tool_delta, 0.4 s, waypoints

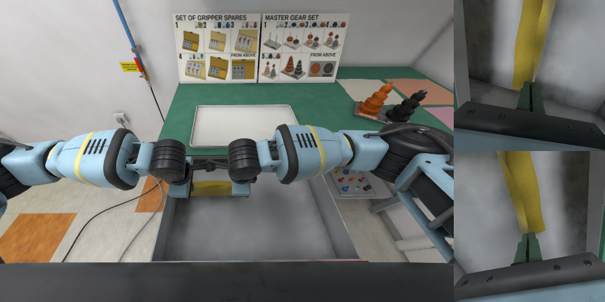R 38 477 228, 1 99 17, 0 -17 99, 2. L -124 476 222, 1 99 15, -1 15 -99, 2. Base. Head 0 52. Camera 1242, 0 78 62, 100 0 0

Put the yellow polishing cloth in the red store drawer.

R500477514490500500502 L501523514510501500501 B500500500 E500500
